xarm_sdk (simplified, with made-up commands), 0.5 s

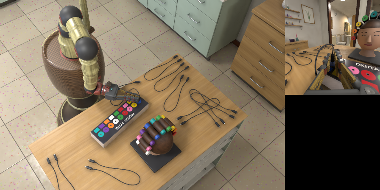R 535 -31 939, 92 38 -6, 38 -92 1, 12. Base. Camera 1104 -831 2437, -30 46 -83, 82 58 2
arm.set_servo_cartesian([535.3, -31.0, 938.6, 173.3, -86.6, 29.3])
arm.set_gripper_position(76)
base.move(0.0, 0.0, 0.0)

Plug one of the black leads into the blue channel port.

arm.set_servo_cartesian([535.5, -30.7, 926.9, 173.5, -86.4, 29.0])
arm.set_gripper_position(0)
